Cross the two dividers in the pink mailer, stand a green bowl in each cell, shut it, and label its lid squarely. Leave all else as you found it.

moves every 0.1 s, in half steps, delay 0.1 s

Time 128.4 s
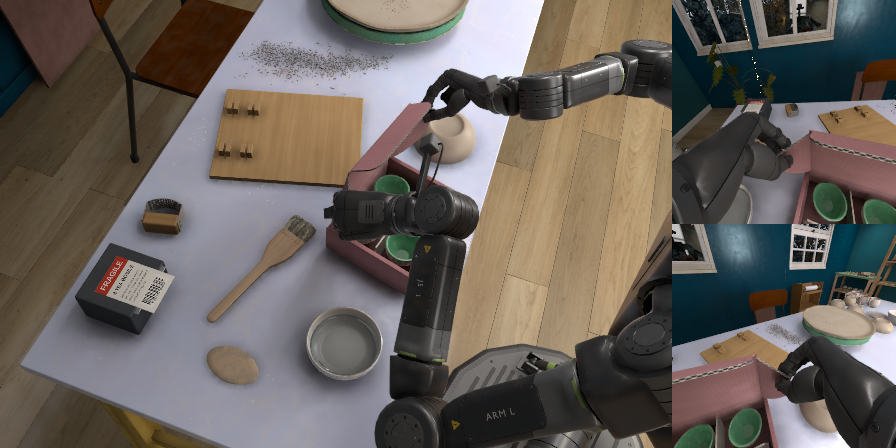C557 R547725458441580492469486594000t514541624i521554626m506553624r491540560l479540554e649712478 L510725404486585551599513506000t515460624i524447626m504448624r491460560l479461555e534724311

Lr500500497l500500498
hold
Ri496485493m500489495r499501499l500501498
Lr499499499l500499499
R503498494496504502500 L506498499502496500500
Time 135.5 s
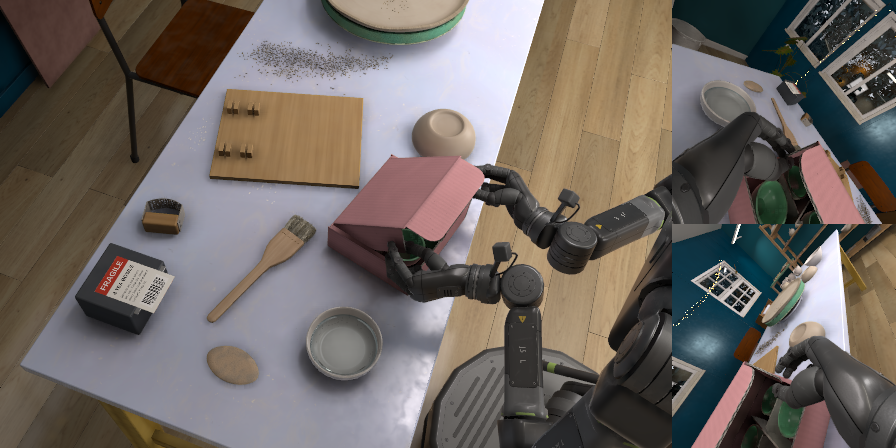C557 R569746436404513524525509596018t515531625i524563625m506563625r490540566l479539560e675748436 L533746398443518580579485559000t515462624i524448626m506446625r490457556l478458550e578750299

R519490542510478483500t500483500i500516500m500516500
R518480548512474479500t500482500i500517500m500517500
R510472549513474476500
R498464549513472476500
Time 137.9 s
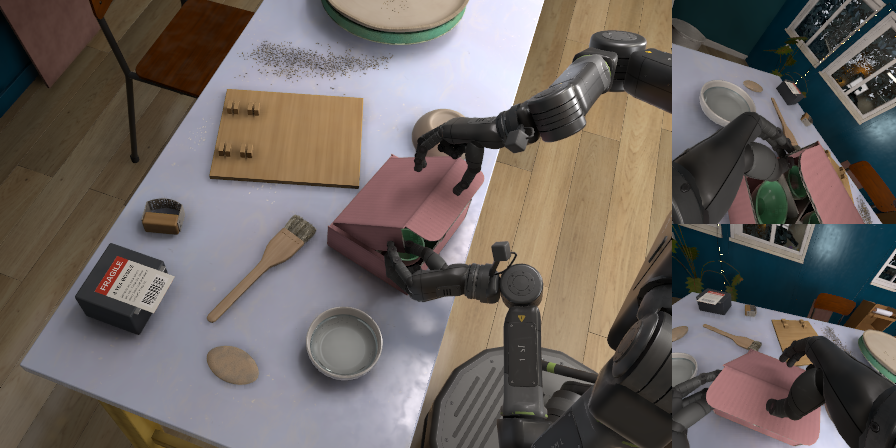C557 R550724418472593476419491558061t515509625i524584625m506584625r490540566l479539560e630706475 L532746398443518580579485559000t515462624i524448625m507446625r490457556l478458550e578750299

R501526492
R502520498
R500512500
R500506500
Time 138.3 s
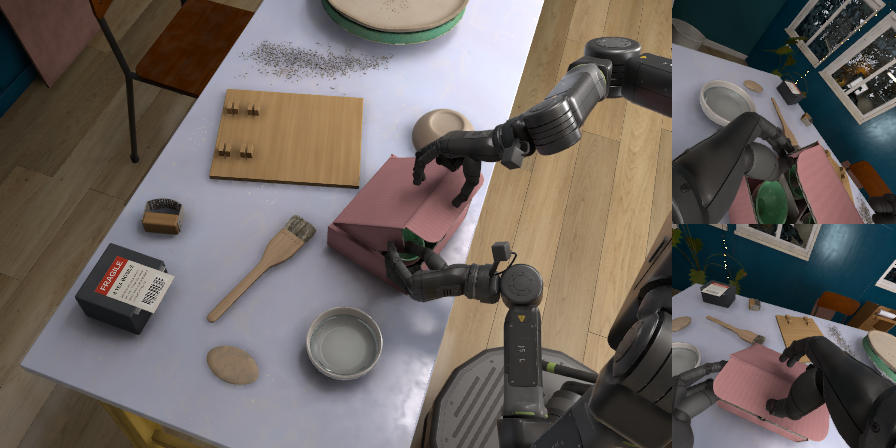C557 R550728417474594477418491557060t515509625i524584625m506584625r490540566l479539560e630709474 L533746398443519580579485559000t515462624i524448625m507446625r490457556l478458550e578750299

hold
Rt499500499
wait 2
Rt499501500
hold
R502498500
hold
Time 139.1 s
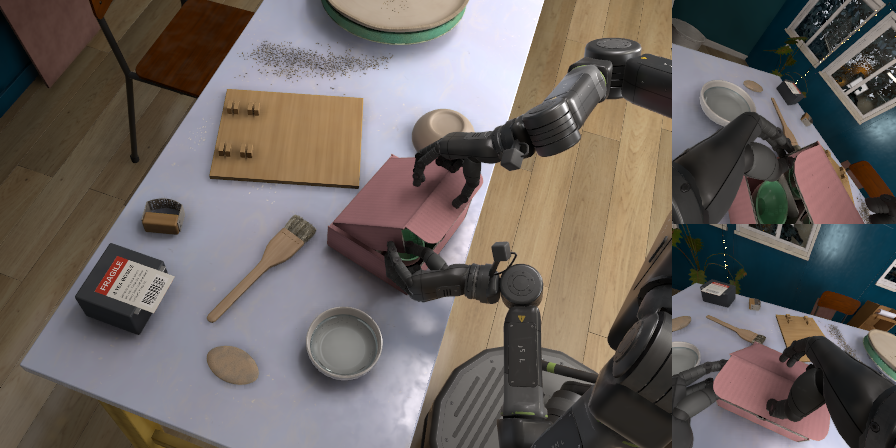C557 R550729417474594477418491557060t515509624i524584625m506584625r490540566l479539560e630709474 L532746398443518580579485559000t515462624i524448625m507446625r490457556l478458550e578750299

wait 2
Lt501495499i500501500m500502499
Lt500499500i500501500m500501500
Rt499500501 Lt500501500i500499500m500499500
Lt500501500i500498500m500498500
Rt500499501 Lt500502500i500497500m500497500
Rt500499500 Lt500503500i500496500m500496500
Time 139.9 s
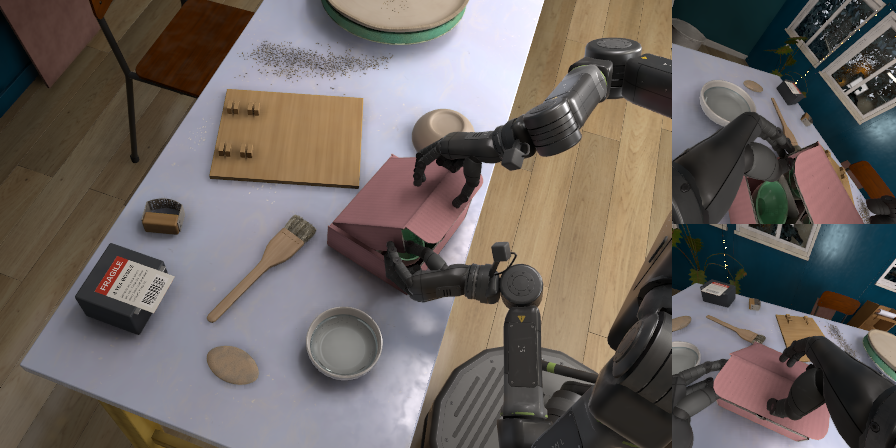C557 R550728417473594477418491557060t515510625i524584625m506584625r490540566l479539560e630709474 L532746398443518580579485559003t514464625i524446625m507445625r490457556l478458550e578750299

Lt501505500i500493500m500493500r500501504l500501503
Lt501503500m500495500
Lr500502507l501502506
Ll500501503
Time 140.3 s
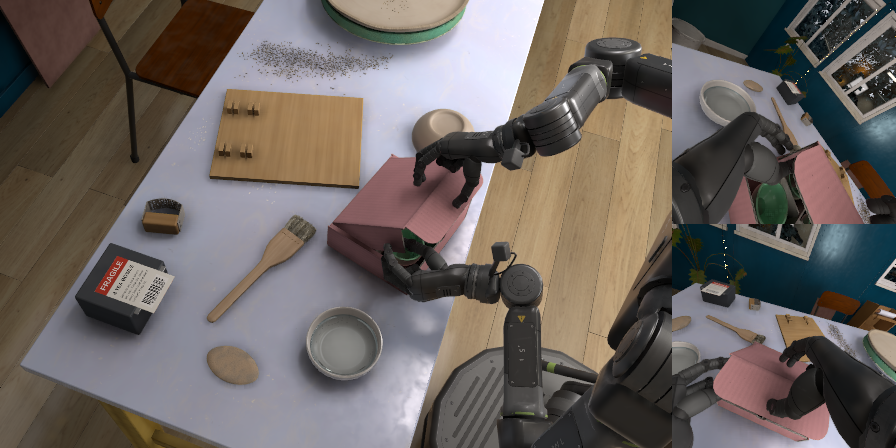C557 R550729417473594477418491557060t515509625i524584625m506584625r490540566l479539560e630709474 L532746398443518580579485559014t515468625i524440625m507439625r490458559l478459553e578750299

Lr500500504
Rt500499499 Lr500500502l500500502
Lr500500502
L502498498
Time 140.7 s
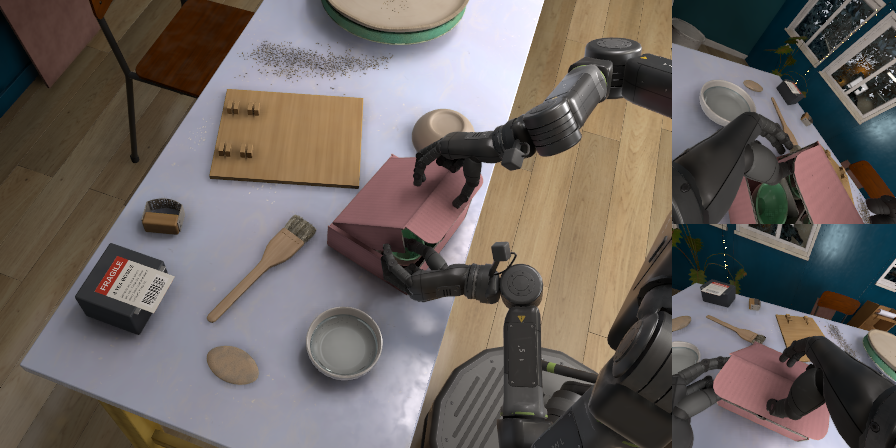C557 R550729417474594477418491557060t515509624i524584625m506584625r490540566l479539560e630709474 L532746398443518580579485559014t515468625i524439626m507438625r490459564l478460557e578750299

L507498493r500500502l500500502
L519498488r500501501
L524498479498502500500l501500501
Rt500501500 L521500473494506499500l501501501
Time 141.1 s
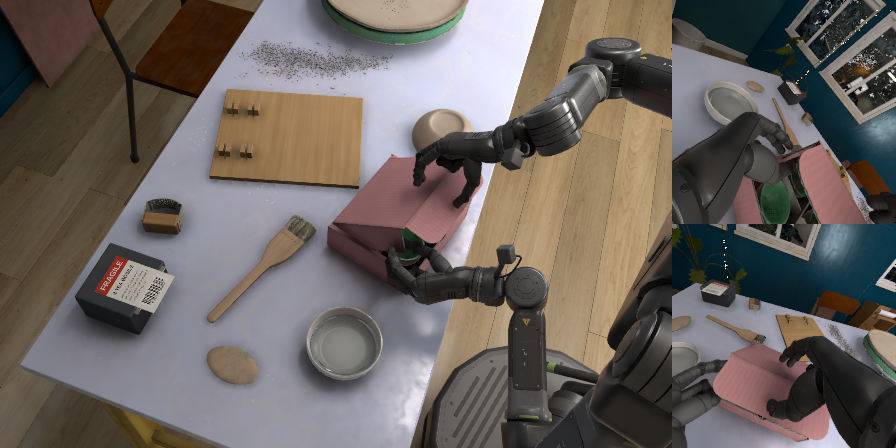C557 R550729417473594477418491557061t515509624i524584625m506584625r490540566l479539560e630709474 L536746395444519581580485559015t515468625i524439626m507438625r490460566l478460559e580750297

L508504469486512498500t500502500i500498500m500498500
Rt500501501 L493506471479518496500
L477506474475524497500e448468448
L466504482475528497500e434458449
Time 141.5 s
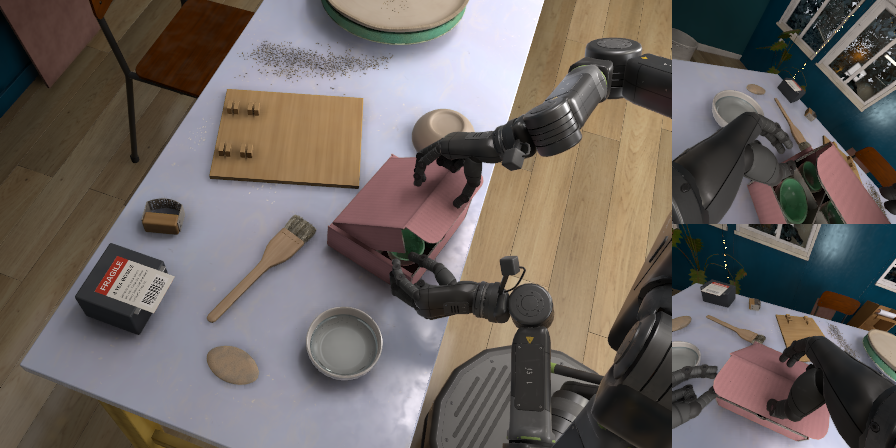C557 R550728417473594477418491557060t515509624i524584625m506584625r490540566l479539560e630709474 L536748390453529583585490552018t515470625i524437625m507437625r490460566l479461560e577747289

L459500491475530497500e429452458
Rt501500500 L454494501476530499500e426448466
L451492510478532501500e425446476
R500500500 L448488518480534500500e426442484
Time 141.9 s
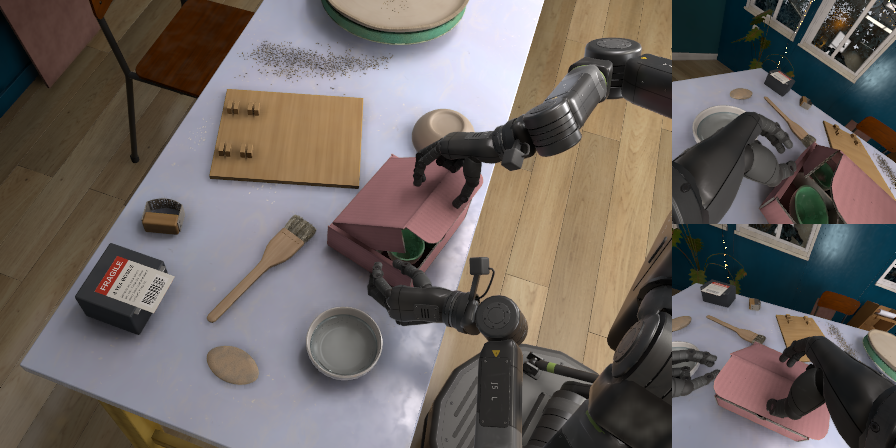C557 R550728417474594477418491557060t515509625i524584625m506584625r490540566l479539560e630709474 L528748389472545585594497533018t515470625i524437626m507437625r490460566l479461560e563738280

L445484527480536500500e427442492
L446482534482536502500e430444504
L448482540484536502500e433446512
L451482546484536502500e438450521
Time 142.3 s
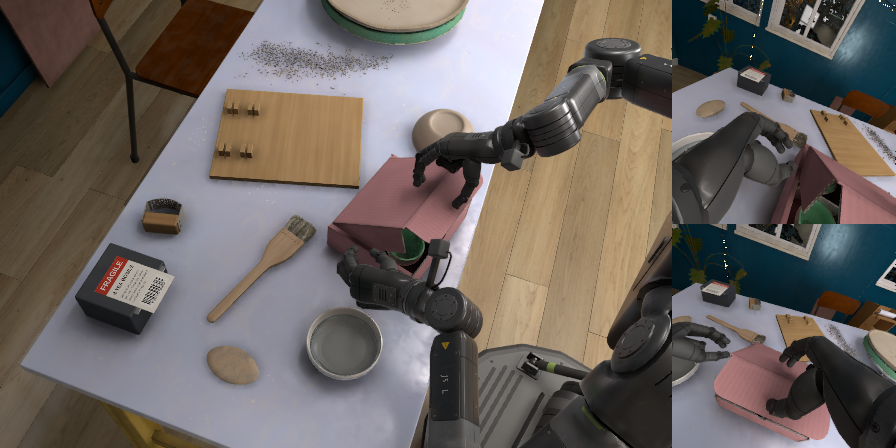C557 R550729417474594477418491557060t515509625i524584625m506584625r490540566l479539560e630709474 L517746395493556583600501508018t515470625i524437626m507437625r490460566l479461560e547726279

L454484552486536504500e443454531
L458488557489536505500e446456538
Rt500501499 L465490560489538505500
L471494562487538506500
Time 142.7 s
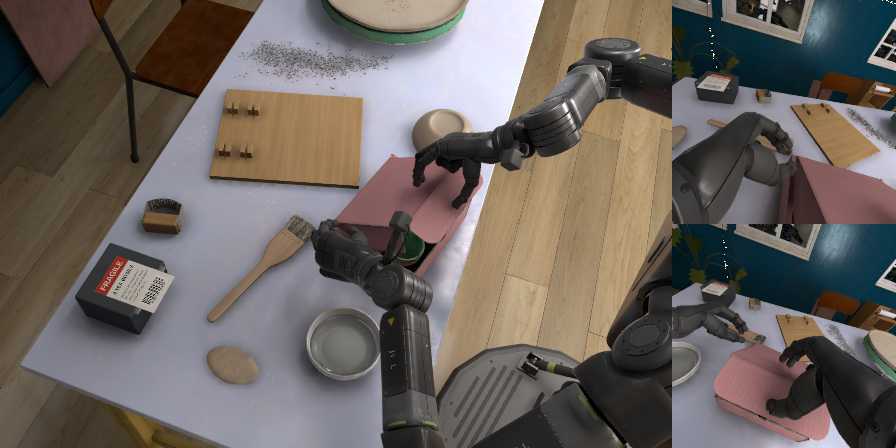C557 R550729417474594477418491557060t515509625i524584625m506584625r490540566l479539560e630709474 L507743408515564575597503478018t515470625i524437626m507437625r490460566l479461560e532714288

L475498563489538505500
Rt499500500 L484504566489538505500
L490508568489538507500
L496512567489538507500
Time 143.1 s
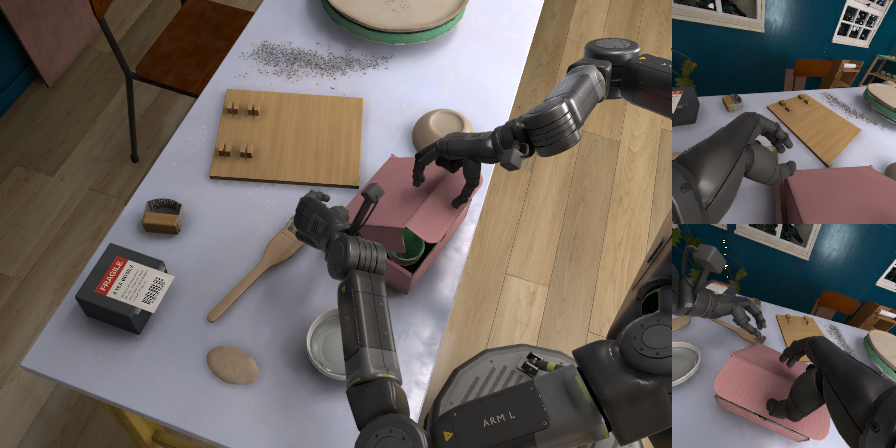C557 R550729417474594477418491557060t515509624i524584625m506584625r490540566l479539560e630709474 L504744419530570564589504454018t515470625i524437626m507437625r490460566l479461560e525707297

L501518564489536507500
L507522564489536507500
L513528563489538507500
L519534562491538507500
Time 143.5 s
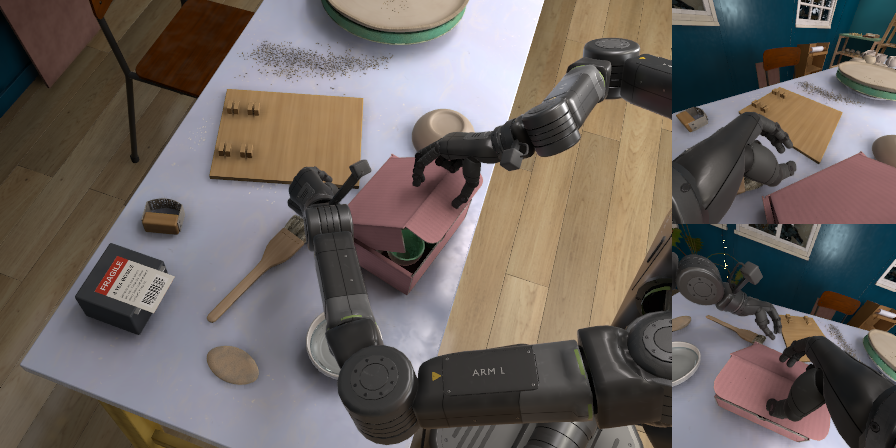C557 R550729417474594477418491557060t515509624i524584625m506584625r490540566l479539560e630709474 L504749432541577549573504432018t515470625i524437626m507437625r490460566l479461560e519698315

Rt499501501 L527538559491536505500
L532542551491534505500
L530538537493526505500
Rt498500500 L524532517496516502500
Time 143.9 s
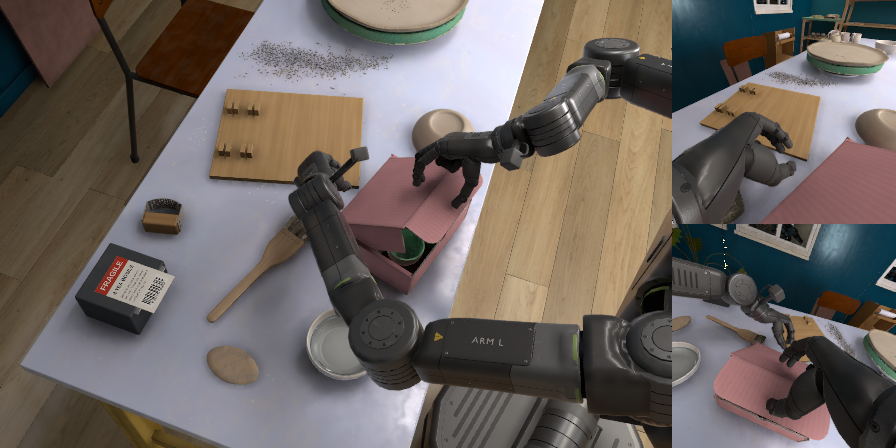C557 R550729417474594477418491557060t515510625i524584625m506584625r490540566l479539560e630709474 L510759444549581531552500415018t515470625i524437626m507437625r490460566l479461560e525704337

L516524502498508502500
L512514497
hold
L504500498
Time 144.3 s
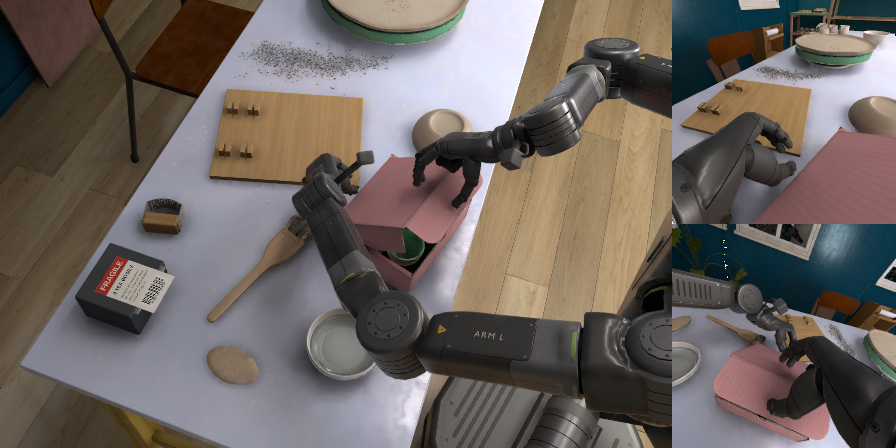C557 R550729417474594477418491557060t514510625i524584625m506584625r490540566l479539560e630709474 L513762445550582528549500413018t515470625i524437626m507437625r490460566l479461560e526706338

hold
Rt500500499
L500498498
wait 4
L504496498
hold
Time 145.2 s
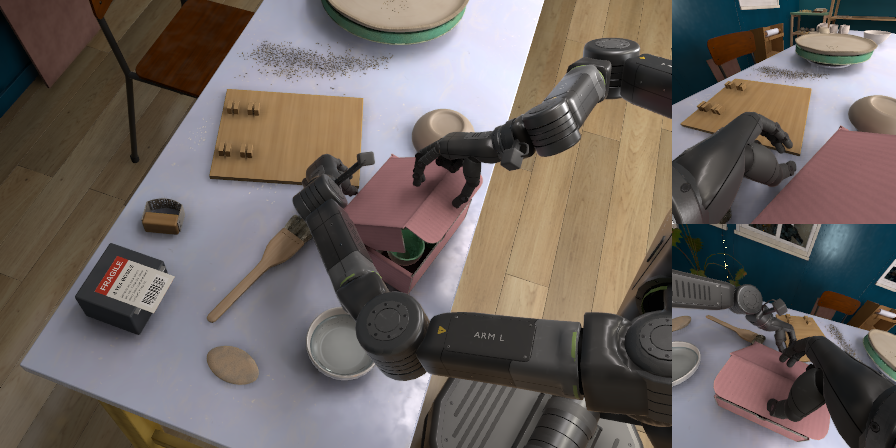C557 R550729417474594477418491557060t515509624i524584625m506584625r490540566l479539560e630709474 L513763445550582528549500413018t515470625i524437626m507437625r490460566l479461560e526706338

Rt500500501 L504496498
hold
hold
R500502500t501500500
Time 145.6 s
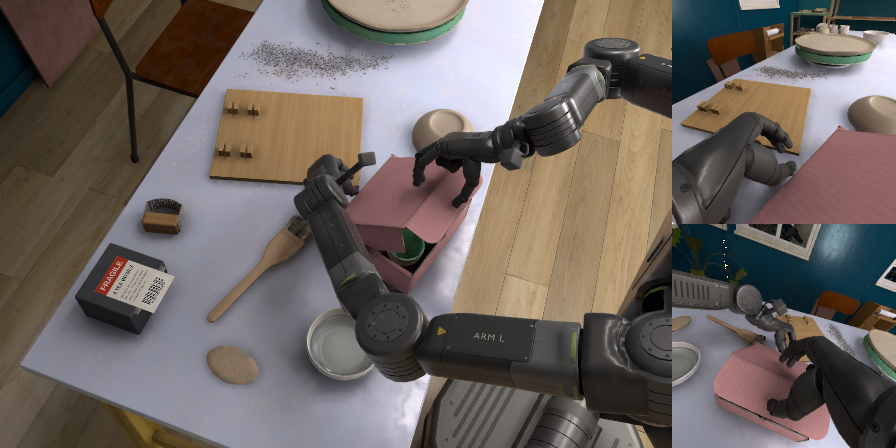C557 R550729417474594477418491557060t515509624i524584625m506584625r490540566l479539560e630709474 L513762444550582528549500413018t515470625i524437626m507437625r490460566l479461560e526706338

R500506500 L502496498
R500510500t501500500 L504496498
R500514500 L506498495
R498520500500502500500
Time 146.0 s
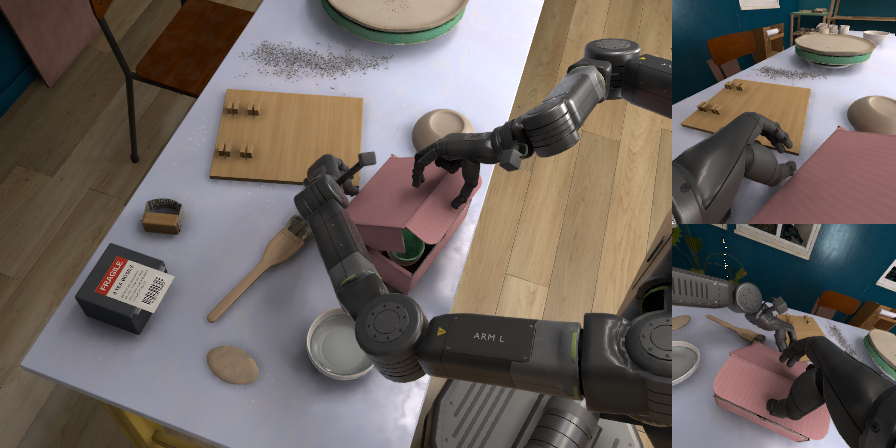C557 R550730418474594477418491557061t515509625i524584625m506584625r490540566l479539560e631710474 L513762444550582528549500413018t515470625i524437626m507437625r490460566l479461560e526706337

R496522500502502502500 L504498498
R496522500502502504500
R496522502503500506500
R494524505505500507500t500503500e512508501 Lt500501500
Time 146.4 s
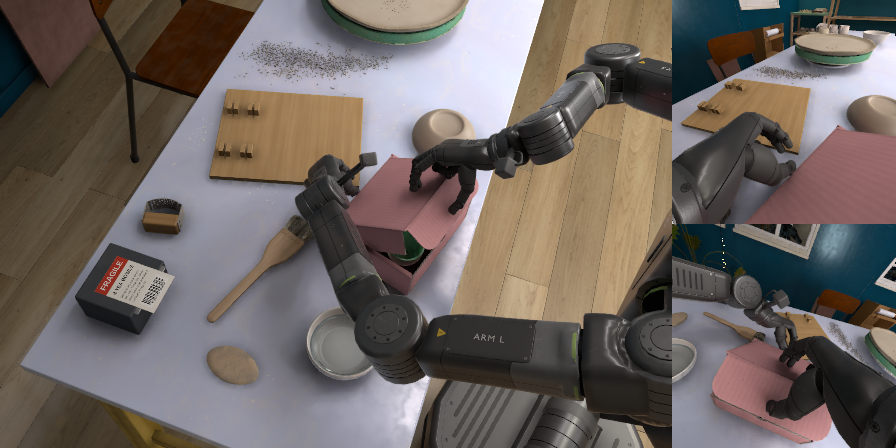C557 R549735418472593478419490558063t515507625i524584625m506584625r490540566l479539560e633713473 L514762444550582528549500413017t515469624i524437626m507437625r490460566l479461560e526706337

R494526505507500507500
R496526502507502509500t500505500
R498526500508502513500t500506500
R500524500510500515500t500507500 Lt501503500
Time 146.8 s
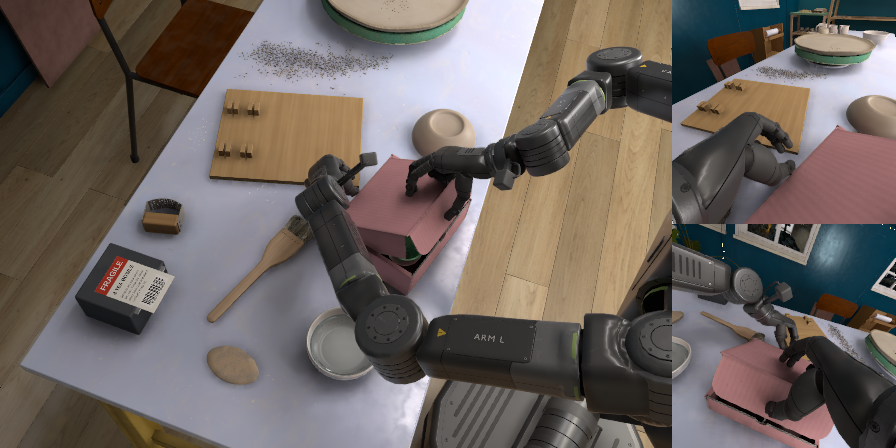C557 R548740419467593481420483557064t515505624i524584625m506584625r490540566l479539560e635715472 L514762444550582528549500413016t514468624i524437626m507437625r490460566l479461560e526706337

R502520500510500513500
R502514500507500509500t499508500
R500508500505500506500 Lt501504501
R500504500502502504500t499508499 Lt501505501
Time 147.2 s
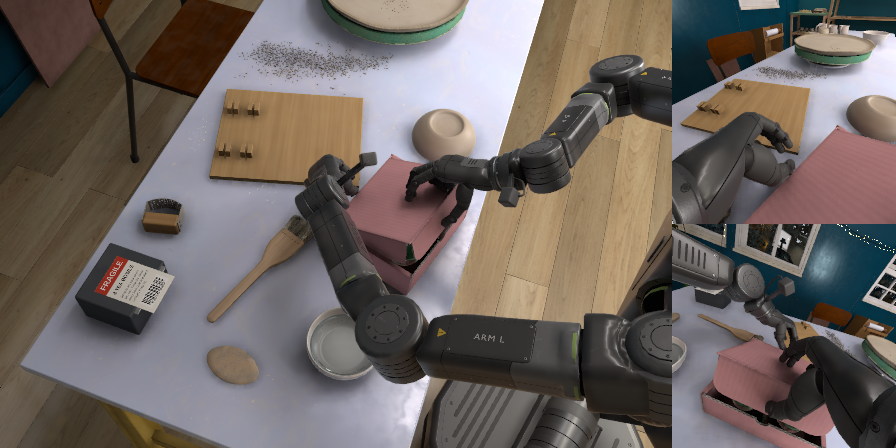C557 R548744419461591486421475556063t516506624i524584625m506584625r490540566l479539560e638718472 L514762444550582528549500413016t515468624i524437626m507437625r490460566l479461560e526706337

Rt499509499
Rr499500500 Lt501505501
Rt499509500 L504498498
Lt502506501
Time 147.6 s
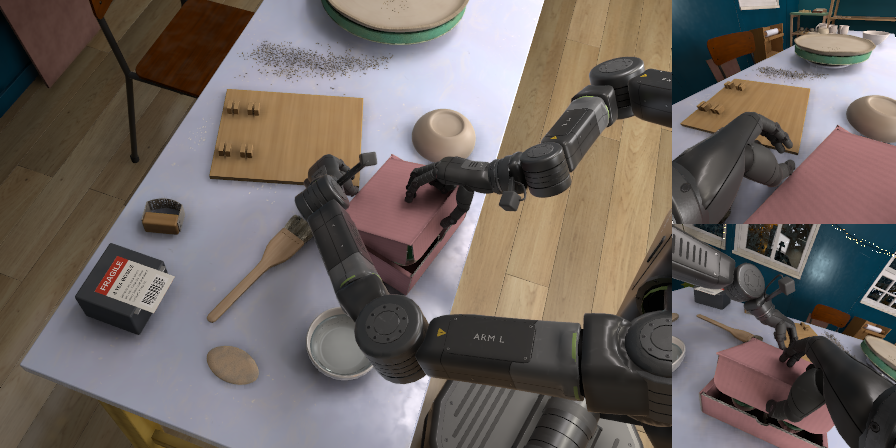C557 R548744419460591487422473556062t515508624i524584625m506584625r490540566l479539560e638719471 L514762444550582528549500413016t514468624i524437626m507437625r490460566l479461560e526706337

Rr500500501
Rt499509500
hold
R498498502500500502500t499509500 Lt502506501
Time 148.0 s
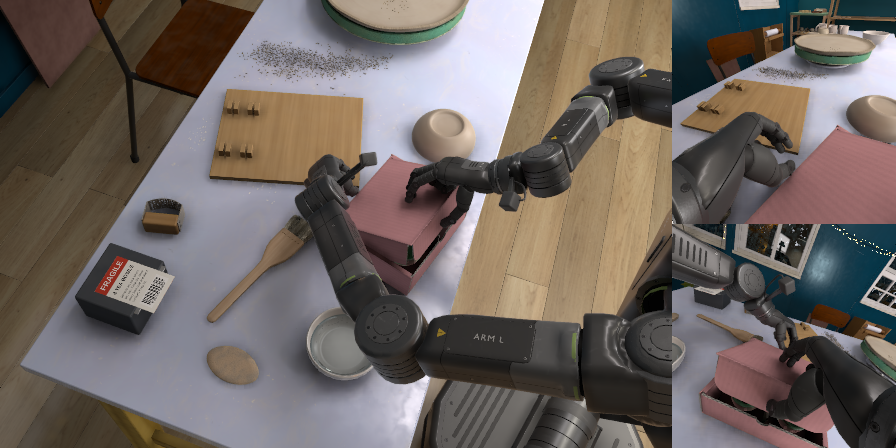C557 R548744419460591487422473556061t515508624i524584625m506584625r490540566l479539560e638719471 L514762444550582528549500413017t514469624i524437626m507437625r490460566l479461560e526706337

R498500502502500504500
R500504500503500506500
R502510500505500507500t499509500 Lt502507502
R504514498507500509500
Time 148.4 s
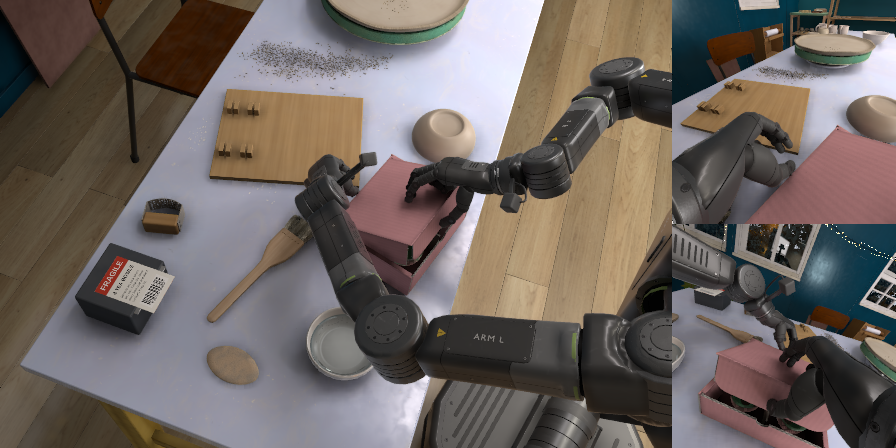C557 R548745419458590488422471555060t515509624i524584625m506584625r490540566l479539560e639720471 L514762444550582528549500413017t514469624i524437626m507437625r490460566l479461560e526706337

R506516497507502511500r500500502 Lt503506501
R506514497505502511500
R508508497505500507500t500507500
R507502495t500504500i500502500m500502500e504500500
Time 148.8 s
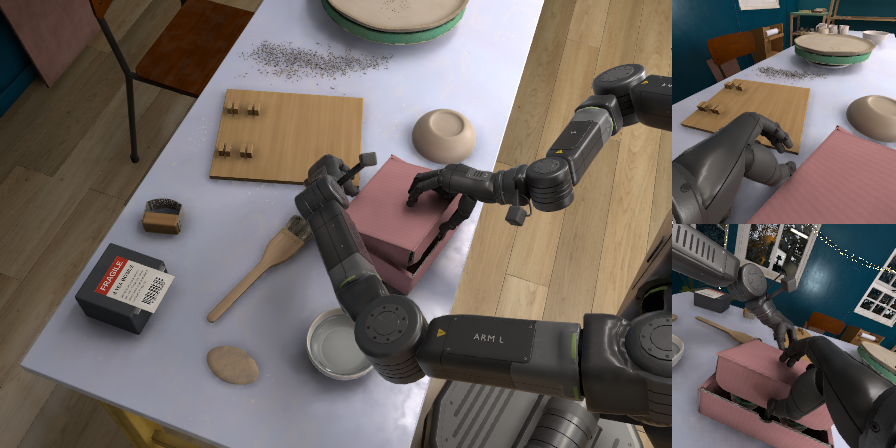C557 R549748418453588492424464554059t514510624i524584625m506584625r490540566l479539560e641722470 L514762444550582528549500413019t515470625i524437626m507437625r490460566l479461560e526706337

R507500495t500498501i500507500m500507500r501499501e500498500
R506500495t500497501e502502500 Lt502503501
R506502497t500497500e502504500
R502504500498502500500t500498500r500500499 Lt501501500
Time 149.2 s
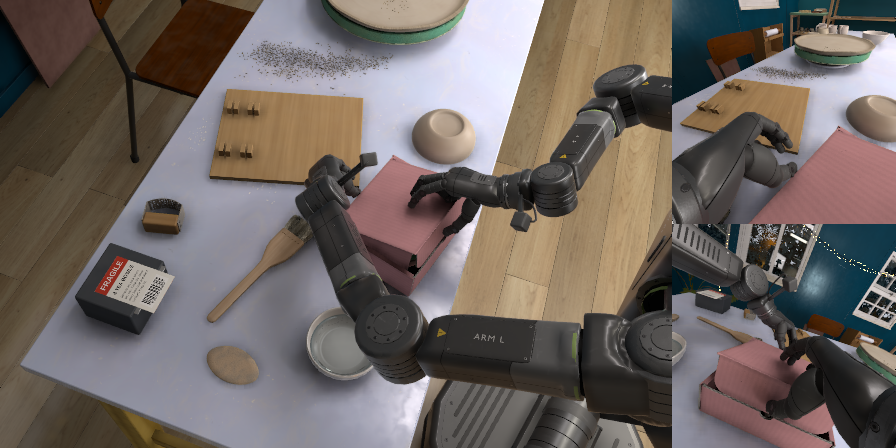C557 R550748417452587493424462553068t515507625i524590626m506590625r491540567l479539560e642722469 L514762444550582528549500413021t516473625i524437626m507437625r490460566l479461560e526706337

R502506500495502494500t500498499 Lt501500500
R502506498493500489500t499497500r499500499
R504508498488500483500 Lt500499500
R504508496486500480500t500498500r499500500
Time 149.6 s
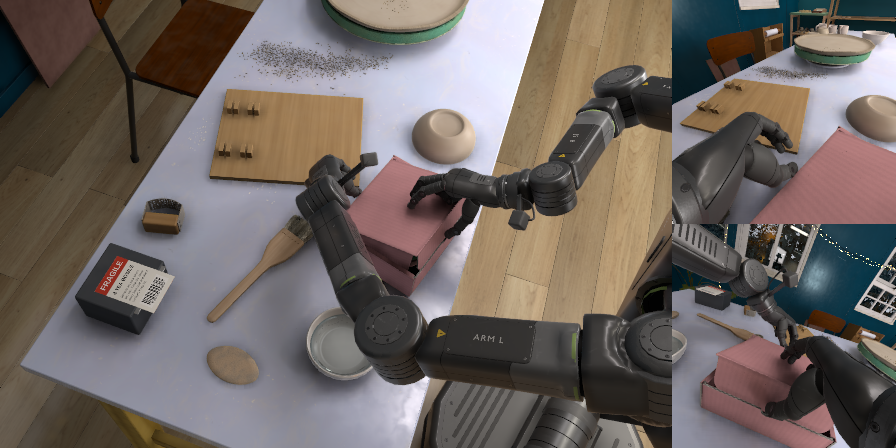C557 R551750417457589489423469555073t515504625i524591625m506592625r490540566l479539560e641722470 L514762444550582528549500413021t517473625i524437626m507437625r490460566l479461560e525706337

R504506496488500483500 Lt499498499
R504504498490500487500 Lt499498499
R504502498
Rm499497501e498492504 Lt499499500
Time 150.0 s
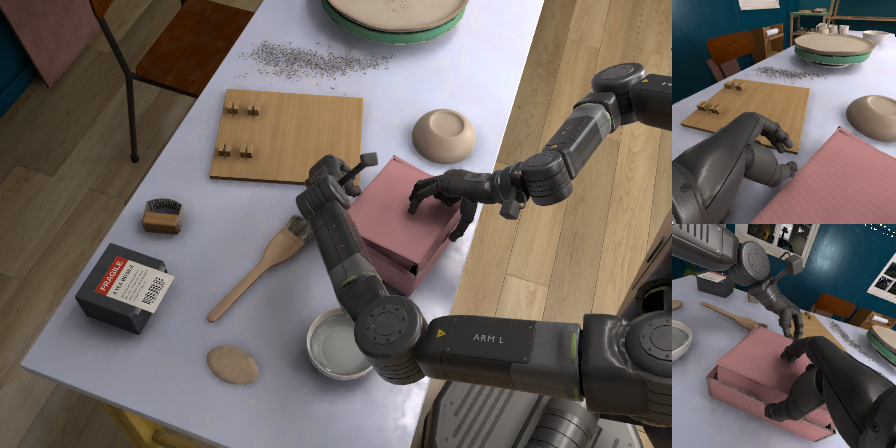C557 R552751416466592482420482557075t515503625i524591625m507593625r490540566l479539560e640721470 L514762444550582528549500413019t516471624i524437626m507437625r490460566l479461560e525706337

hold
Rm499496501
hold
R502502498495500494500m500495500
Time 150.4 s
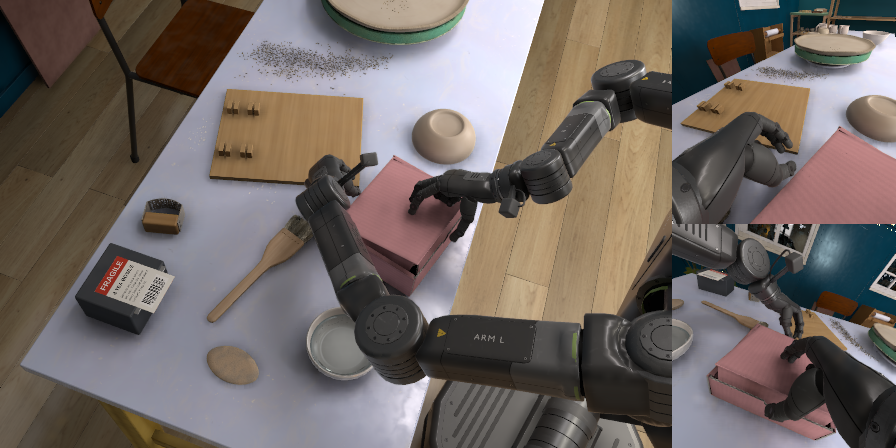C557 R552751416467592482420482557075t515503625i524591625m506593626r490540566l479539560e639720470 L514762444550582528549500413018t515470624i524437626m507437625r490460566l479461560e526706337

R504504496493500491500
R504508496488500485500
R504512496486500480500 L498492500
R502514498486500480500m499498500 L492478503
